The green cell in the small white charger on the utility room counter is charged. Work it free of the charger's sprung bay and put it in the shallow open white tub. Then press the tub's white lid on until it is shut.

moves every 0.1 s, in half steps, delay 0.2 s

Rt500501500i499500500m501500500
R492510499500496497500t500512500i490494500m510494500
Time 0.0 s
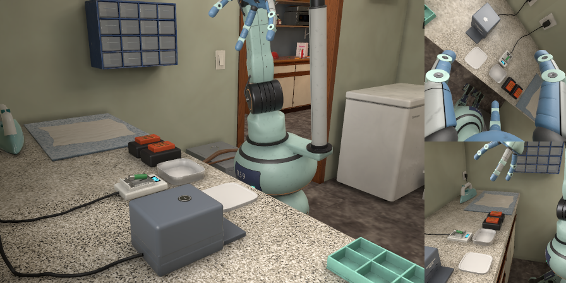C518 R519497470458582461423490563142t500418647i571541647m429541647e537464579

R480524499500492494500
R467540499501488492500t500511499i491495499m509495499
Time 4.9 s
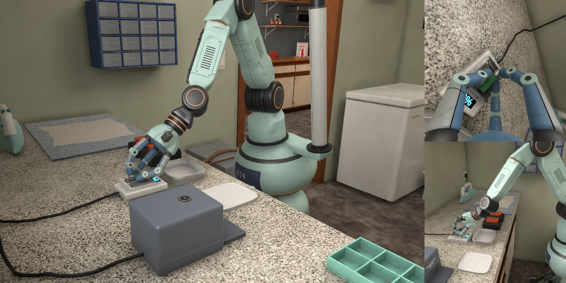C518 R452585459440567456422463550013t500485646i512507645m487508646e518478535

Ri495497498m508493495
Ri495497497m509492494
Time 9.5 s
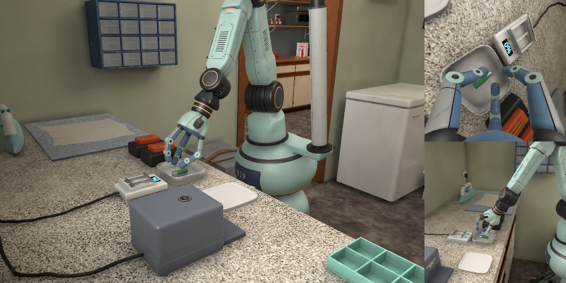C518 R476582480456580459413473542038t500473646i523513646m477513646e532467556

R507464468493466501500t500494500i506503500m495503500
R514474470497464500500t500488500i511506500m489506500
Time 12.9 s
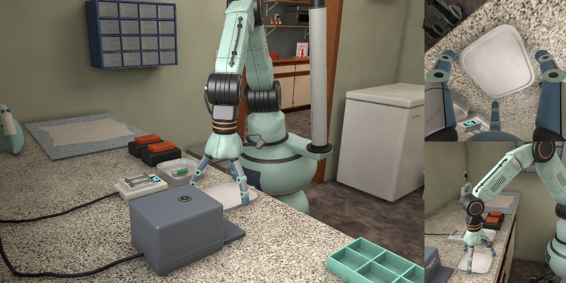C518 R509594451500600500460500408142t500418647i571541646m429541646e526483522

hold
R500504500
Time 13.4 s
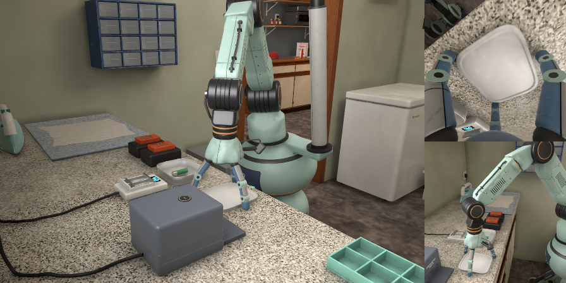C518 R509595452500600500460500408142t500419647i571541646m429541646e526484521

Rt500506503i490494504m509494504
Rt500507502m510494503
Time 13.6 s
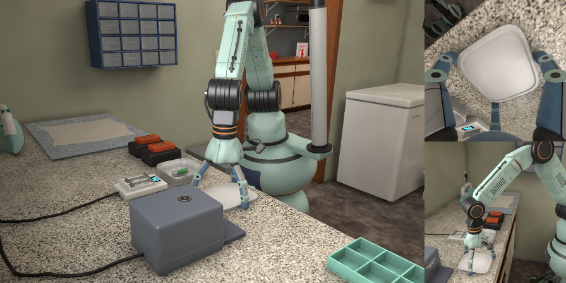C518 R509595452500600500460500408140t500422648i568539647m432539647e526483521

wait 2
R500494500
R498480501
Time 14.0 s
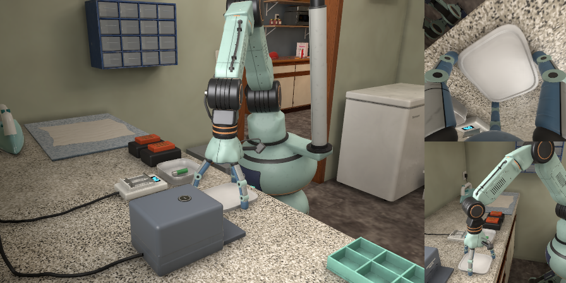C518 R509595452500600500460500408140t500422647i568539647m432539647e526483522

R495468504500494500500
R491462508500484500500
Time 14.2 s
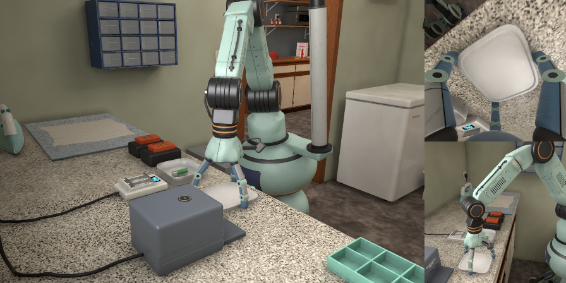C518 R509593452500600500460500408139t500423647i567539648m433539647e526483522

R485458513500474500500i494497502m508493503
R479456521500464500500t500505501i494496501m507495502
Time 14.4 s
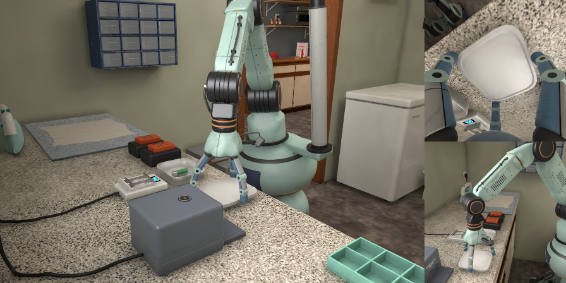C518 R508589453500600500465500406132t500425648i563537649m436538648e527481525

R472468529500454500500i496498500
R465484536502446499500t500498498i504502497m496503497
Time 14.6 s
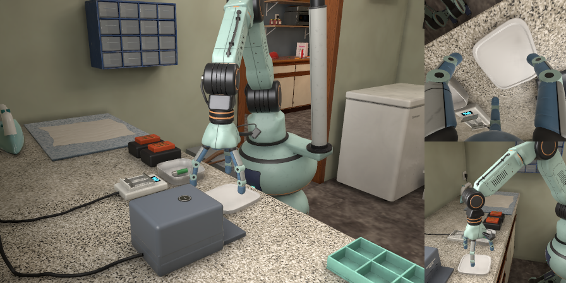C518 R506584455500600499478499402123t500429649i560535650m441534650e527479528

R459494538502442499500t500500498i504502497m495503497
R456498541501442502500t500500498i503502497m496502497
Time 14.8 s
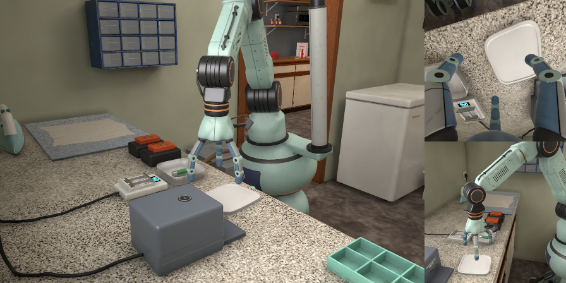C518 R502582459500600500498500400120t500429649i558534649m442534650e526477531

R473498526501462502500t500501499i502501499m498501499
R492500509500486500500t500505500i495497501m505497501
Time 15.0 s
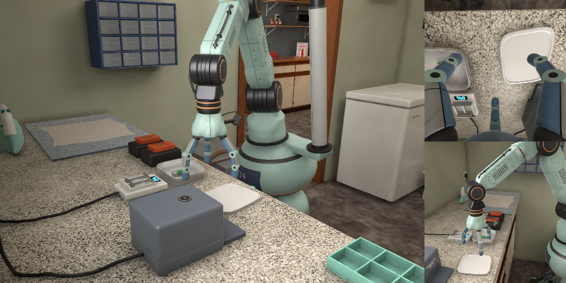C518 R497581464500600500524500403126t500429647i561535647m438536647e525476534

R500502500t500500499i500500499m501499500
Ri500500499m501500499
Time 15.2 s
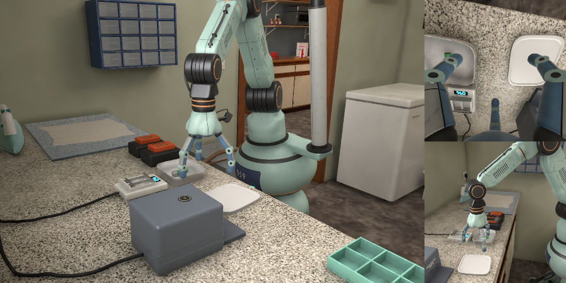C518 R496581464500600500527500404125t500430647i561535647m438536647e525476534

R500500500500500500500t500496500i504502499m497502499
R505500496500504500500t500489501i511506500m489506499
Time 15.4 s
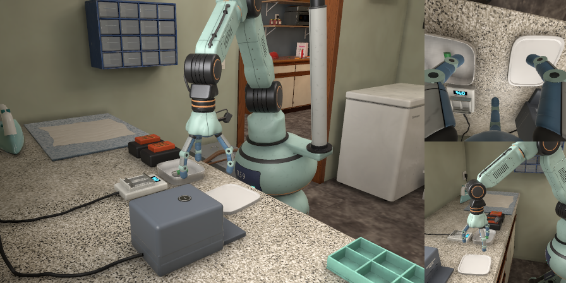C518 R496582464500600500527500404123t500430646i560535646m440535647e525476534

R509502489500510500500i510506500
R515504484500516500500t500492500
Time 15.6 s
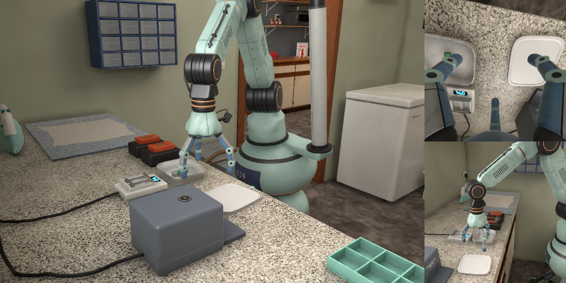C518 R497582464500600500526500403132t500426647i564537647m436537647e525476534

R521504479500522500500
R526504475500526500500
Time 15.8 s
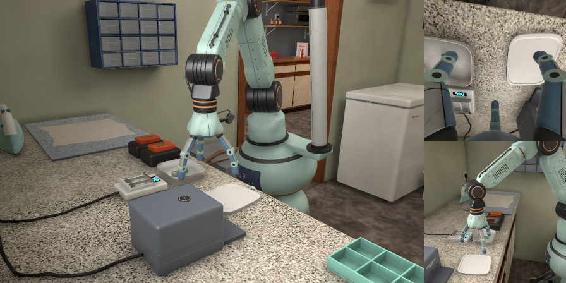C518 R499582462500600500518500402142t500419647i571541646m429541646e525477533

R528506471500530500500
R528506471500532500500
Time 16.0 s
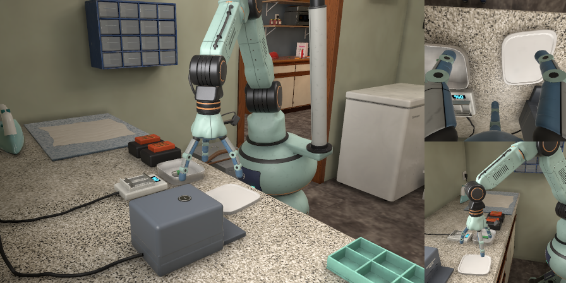C518 R501582459500600500510500400142t500418647i571541646m429541646e525477531

R529506469500532500500
R528504471500530500500
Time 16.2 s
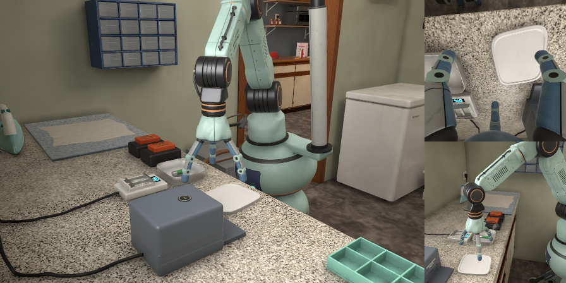C518 R504583456500600500498500400142t500418647i571541646m429541646e526479529

R523506475500526500500
R520504480500522500500
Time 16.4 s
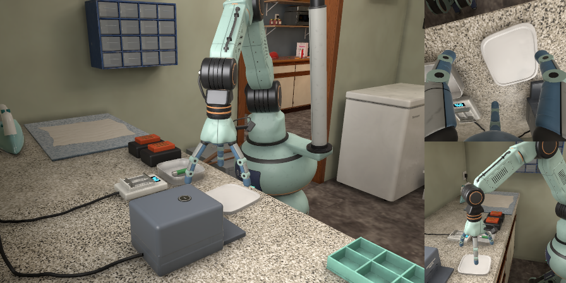C518 R507584453500600500486500401142t500418647i571541646m429541646e527480527

R515502484500518500500
R511502491499510498500
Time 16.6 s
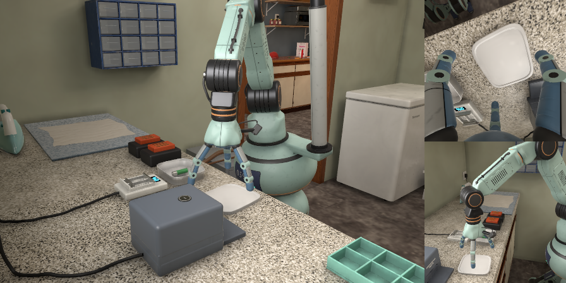C518 R510584451500600500477500403142t500418647i571541646m429541646e527481525

R505502496
hold
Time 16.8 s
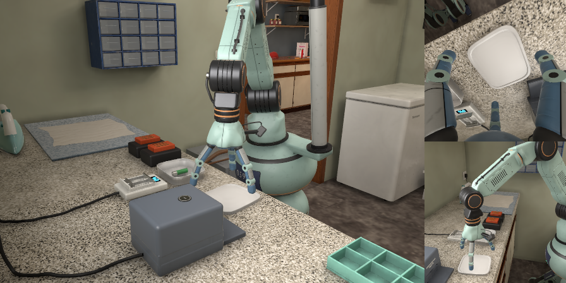C518 R511584449500600500473500404142t500418647i571541646m429541646e528481524

hold
R500510500
R500522500
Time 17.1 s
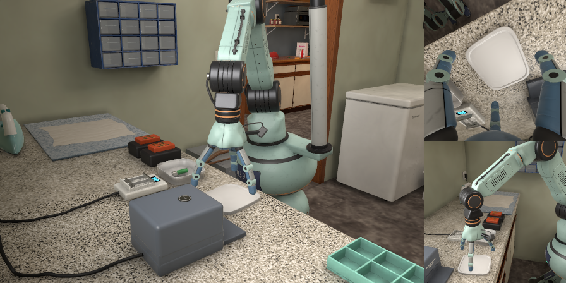C518 R511584449500600500473500404142t500418647i571541646m429541646e528481524

R500530500
R499532498
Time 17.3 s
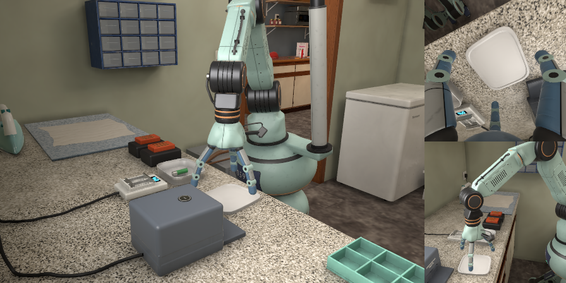C518 R511586449501600500473500404142t500418647i571541646m429541646e527482523

R500532500
R500528500
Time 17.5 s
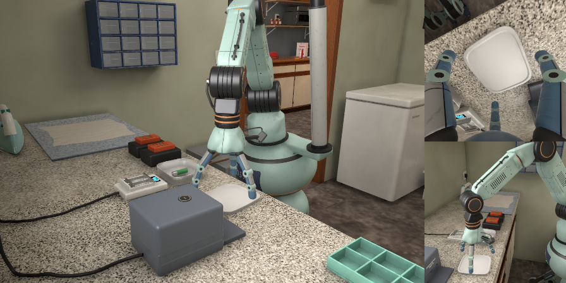C518 R511589449501600500473500404142t500418647i571541646m429541646e527483522

R500522500
R500516500
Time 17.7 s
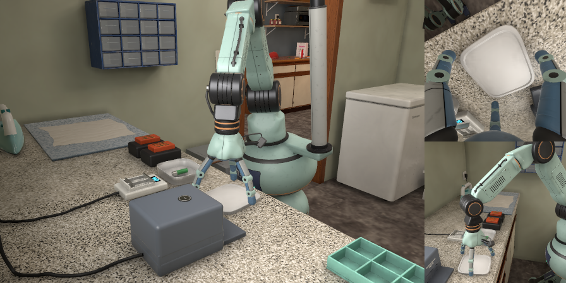C518 R511593449501600500473500404142t500418647i571541646m429541646e527484520

R500508500
hold
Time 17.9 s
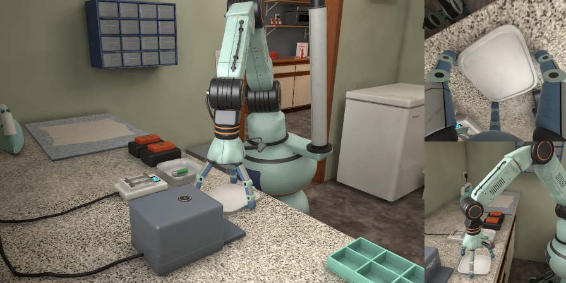C518 R511595449500600500473500404142t500418647i571541646m429541646e526485520

Rt500506500i494496501m506497501
Rt500508501i497498502m504498502
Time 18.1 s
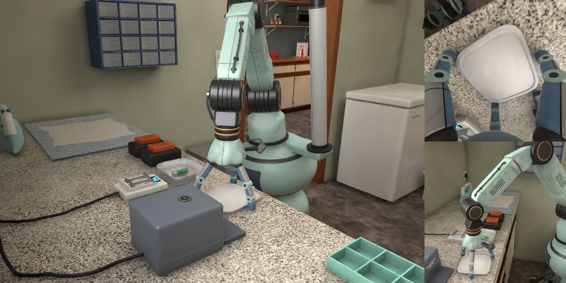C518 R511595449500600500473500404142t500420646i570540646m429541646e526485520

Rt500506502i492496503m508496503
Rt500508503i488493504m512493504
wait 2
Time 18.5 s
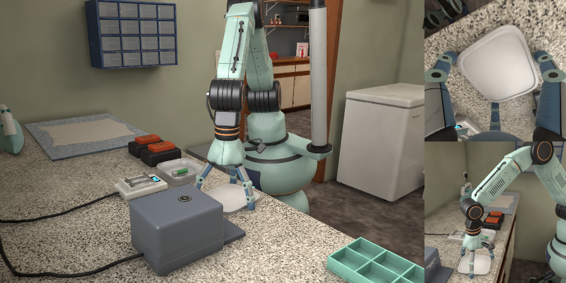C518 R511595449500600500473500404142t500421647i569540647m430540647e526485520

hold
R501504502
R501498502
R500492500
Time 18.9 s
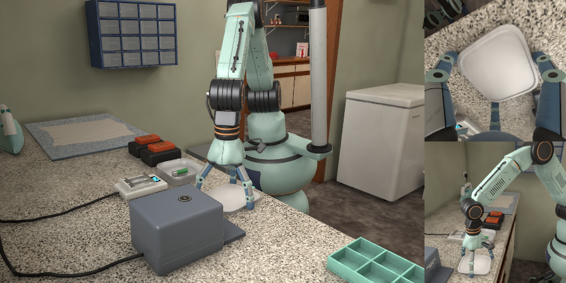C518 R511595449500600500473500404140t500422648i567539648m432539647e526484520

R500486500
R500478500
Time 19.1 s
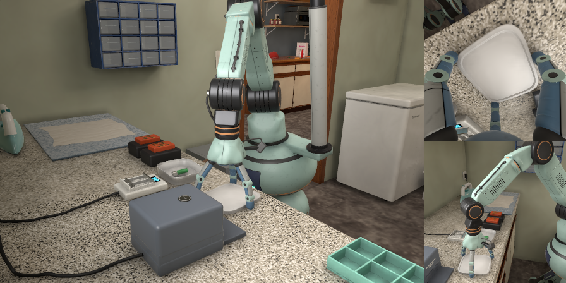C518 R511594449500600500473500404139t500422648i567538648m432539647e526484520

R502476499
R502484499
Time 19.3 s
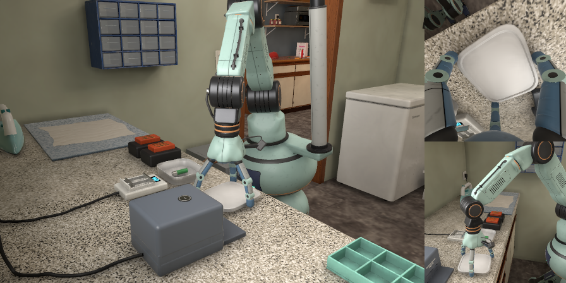C518 R511591449500600500473500404139t500422648i567538648m432539647e527483521

R500494500
hold
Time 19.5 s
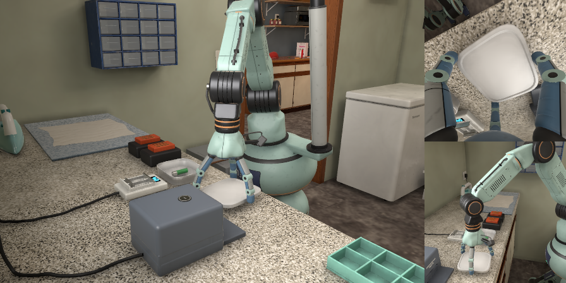C518 R511590449500600500473500404139t500422648i567538648m432539647e527483522

hold
R494490505500492500500
R488478513500482500500
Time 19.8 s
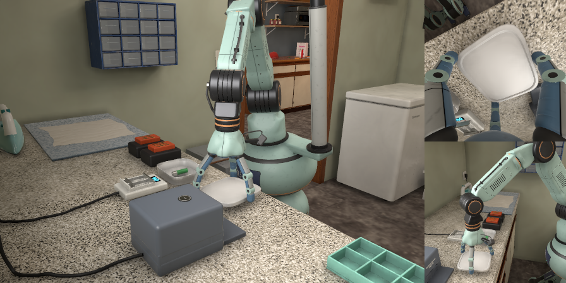C518 R511590449500600500473500404139t500422648i567538648m432539647e527483522

R480470523500474500500
R474468528500466500500
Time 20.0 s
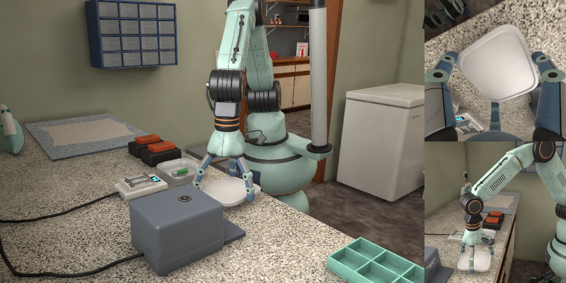C518 R510588450500600500477500403139t500422648i567538648m432539647e527482524

R465476533500458500500
R460484537501452502500i493496502m509493503
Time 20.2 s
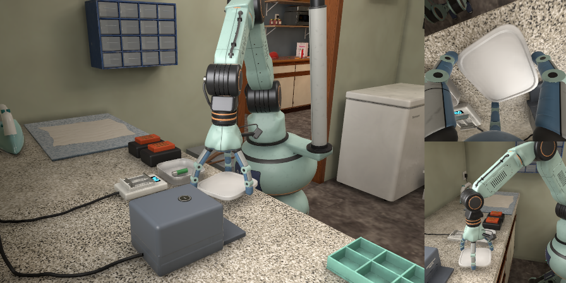C518 R508585453500600500488500401139t500422648i567538648m432539647e527480527

R457492542501448502500
R457496542500446500500
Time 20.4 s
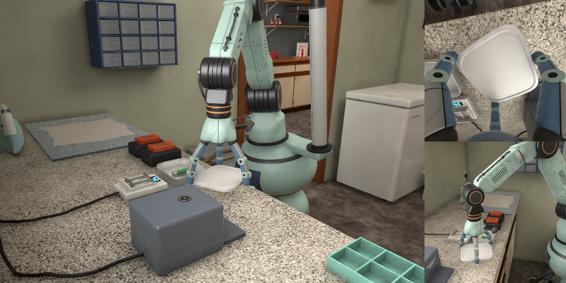C518 R502582458500600500510500401139t500422648i567538648m432539647e526478530

R459500544500446500500
R457500542500446500500
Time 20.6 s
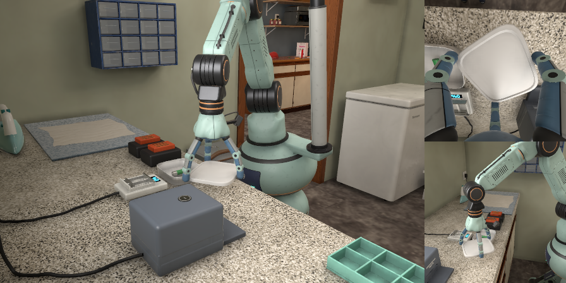C518 R499582461500600500525500403139t500422648i566538648m432538647e525477533

R459500544500448500500
R456500544501446502500
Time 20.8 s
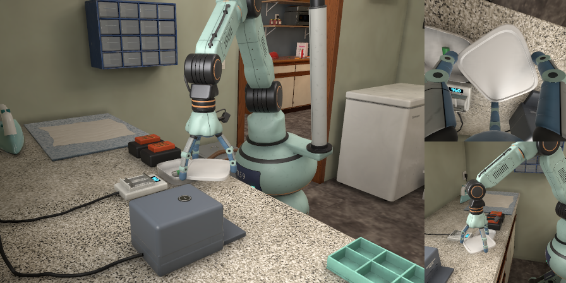C518 R494582466500600499544499410139t500422648i566538648m432538647e524476536

R456500544501446502500
R460500540500450500500
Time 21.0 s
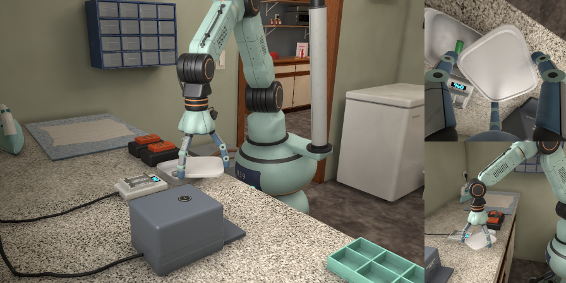C518 R488582472500600500566500425139t500422648i566538648m432538647e523475538

R460506540500456500500
R463512537501464502500
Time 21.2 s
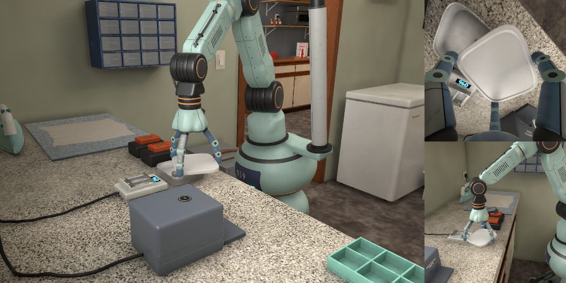C518 R485582475500600499576500435139t500422648i566538648m432538647e522474540

R469518532501474502500
R478520524500484500500
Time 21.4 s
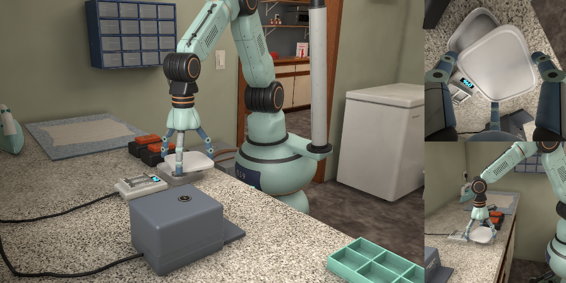C518 R480583479500600499585499447139t500422648i566538648m432538647e521474541

R488512513
hold
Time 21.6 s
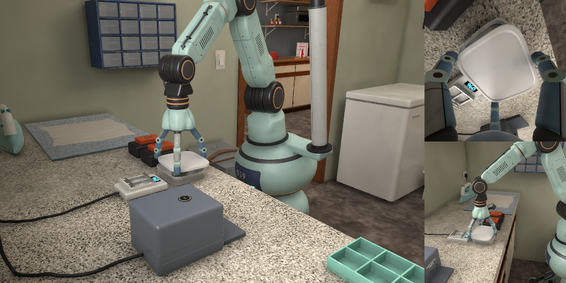C518 R477585483500600500589500455139t500422648i566538648m432538647e519475542

R500500500501500502500
Ri494495502m509494503
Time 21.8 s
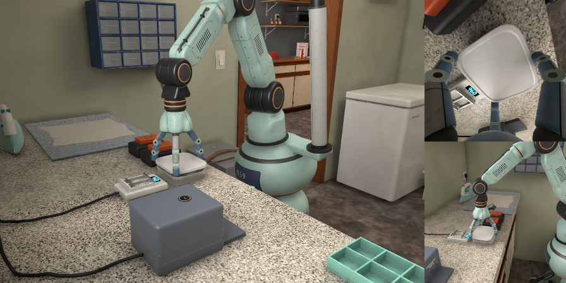C518 R476586484500600499590499457139t500422648i566538648m432538647e519475542

hold
hold
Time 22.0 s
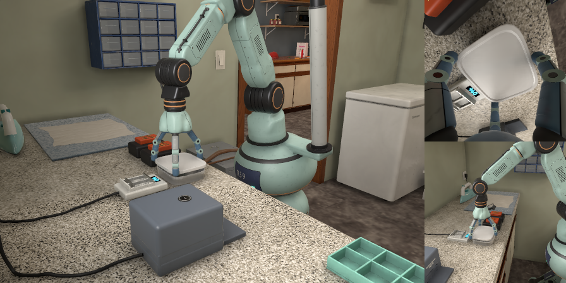C518 R476586484500600500590500457139t500422648i566538648m432538647e519475541

R500504500501502502500
R500510503i494496502m507495503
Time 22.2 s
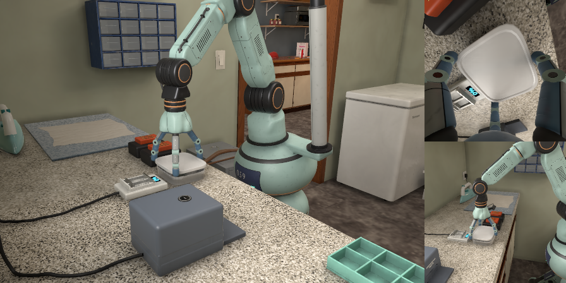C518 R476586484500600500590500457139t500422647i567537648m432538647e519475541

R501512502t500505501
R500510500m507495502
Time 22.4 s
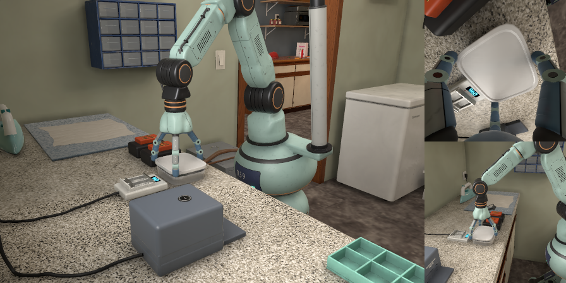C518 R476587484499600501590501456139t500422647i567537648m432538647e519475541

R500512500t500506501
R500514500i495497502m506495502
